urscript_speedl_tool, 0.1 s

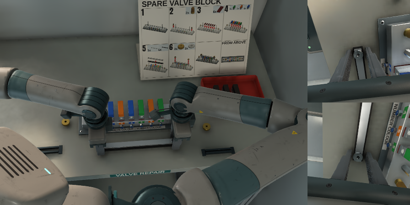R 128 1037 542, 0 100 0, -11 0 99, 36. L -121 1036 515, 0 100 0, -11 0 99, 36. Base. Camera 1854, 4 83 56, 100 -5 0

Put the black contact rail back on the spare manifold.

speedl(in_tool([0.002, -0.010, 0.007, 0.00, 0.00, 0.00]), a=5) # right
rq_move(183) # right
speedl(in_tool([0.000, 0.000, 0.000, 0.00, 0.00, 0.00]), a=5) # left
rq_move(183) # left
set_base([0.000, 0.000, 0.00])
